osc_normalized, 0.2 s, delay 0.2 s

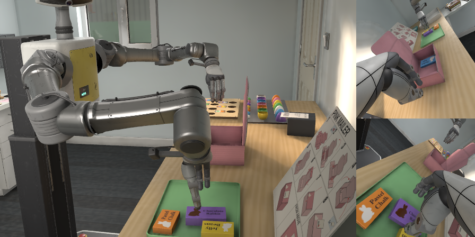R 627 -495 918, 8 5 -100, -12 99 4, 73, tips 11 6 134, 25 96 135, 7 95 135, -12 96 131. L 602 193 1003, 6 -16 -98, -36 92 -17, 6, tips 17 -39 134, 25 -61 135, 7 -61 136, -11 -62 131. Base. Camera 755 -1296 1347, -20 94 -28, 98 20 -3

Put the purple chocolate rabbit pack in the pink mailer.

[-0.002, 0.002, 0.000, 0.003, -0.004, 0.001, -0.40, 0.000, 0.000, 0.000, 0.000, 0.000, 0.000, 0.000, 0.000, 0.000, 0.000, 0.000, 0.000, 0.000, 0.000, 0.000, 0.000, 0.000, 0.000, 0.89, 0.000, 0.000, 0.000, 0.000, 0.000, 0.000, 0.000, 0.000, 0.000, 0.000, 0.000, 0.000, 0.000, 0.000, 0.000]
